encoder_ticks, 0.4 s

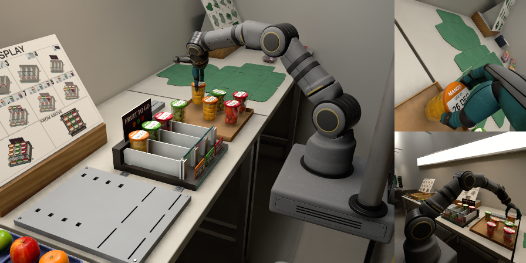R joints 19 43 3 65 -40 57 75, 586 -249 894, 0 0 -100, 27 -96 0, 46, tips 13 9 104, 18 68 105, 3 68 105. Torso joints 455. Base. Camera 8 1035 1401, 37 -82 -45, -91 -42 2
2263,2534,2079,2790,1598,2692,2898,46,13,9,104,18,68,105,3,68,105,455,0,0,2048

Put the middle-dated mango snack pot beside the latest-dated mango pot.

2222,2443,2093,2757,1625,2819,2856,31,14,29,101,17,53,103,3,60,103,455,0,0,2048
